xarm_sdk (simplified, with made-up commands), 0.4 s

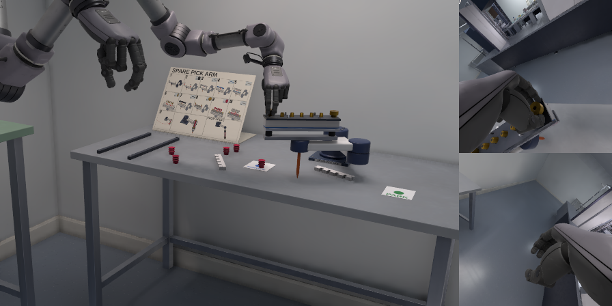R 480 -320 408, 0 1 -100, 100 -1 0, 32, tips 15 23 124, 23 71 125, 5 71 125, -11 40 66, -27 37 59. L 487 400 235, -1 0 -100, -56 83 1, 25, tips 14 -26 124, 22 -66 125, 5 -68 125, -12 -42 56, -27 -39 52. Base. Camera 1105 -1107 564, -43 86 -28, 89 45 3
right.set_servo_cartesian([479.6, -320.4, 408.2, 179.7, -0.3, 89.6])
right.set_gripper_position(287)
right.move_thumb(14.9, 23.3, 123.9)
right.move_index(22.6, 70.9, 124.8)
right.move_middle(5.0, 70.6, 125.0)
right.move_ring(-11.3, 39.9, 65.8)
right.move_little(-27.0, 37.3, 59.2)
left.set_servo_cartesian([487.4, 400.1, 235.2, 179.7, -0.4, -146.3])
left.set_gripper_position(224)
left.move_thumb(14.3, -26.4, 123.9)
left.move_index(22.2, -66.0, 125.0)
left.move_middle(5.0, -67.6, 125.2)
left.move_ring(-11.7, -41.8, 55.8)
left.move_little(-27.5, -39.1, 51.8)
base.move(0.0, 0.0, 0.0)

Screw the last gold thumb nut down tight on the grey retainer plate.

right.set_servo_cartesian([479.9, -320.4, 408.3, 179.7, -0.3, 89.6])
right.move_thumb(14.9, 22.8, 123.9)
right.move_index(22.8, 70.1, 124.8)
right.move_middle(5.0, 70.8, 125.0)
right.move_ring(-11.5, 40.5, 65.2)
right.move_little(-27.1, 37.5, 59.1)
left.set_servo_cartesian([489.3, 399.2, 235.5, 179.9, 0.0, -100.3])
left.set_gripper_position(269)
left.move_thumb(14.3, -23.7, 123.9)
left.move_index(22.1, -68.5, 125.0)
left.move_middle(5.0, -69.2, 125.0)
left.move_ring(-11.7, -41.3, 59.3)
left.move_little(-27.5, -38.6, 54.3)
